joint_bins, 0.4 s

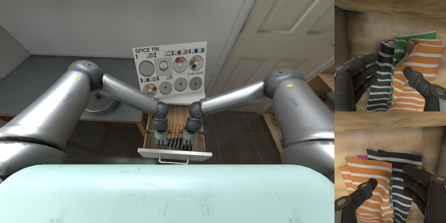R joints 81 27 -123 115 -58 -24 -4, 365 -129 656, 3 0 -100, -100 3 -3, 46, tips 0 -33 145, 23 31 147, 0 31 147, -23 31 147. L joints 84 9 -124 107 -58 -17 3, 365 33 658, 1 0 -100, 100 -4 1, 46, tips 0 33 145, 23 -31 146, 0 -31 146, -23 -31 146. Torso joints 661. Base. Head 0 58. Camera 124 -1 1373, 53 0 -85, 0 -100 0

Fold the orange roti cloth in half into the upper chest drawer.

135 130 133 133 121 137 132 93 128 128 128 128 128 128 128 128 128 128 128 128 134 131 133 131 123 137 129 94 128 128 128 128 128 128 128 128 128 128 128 128 128 128 128 128 128 128
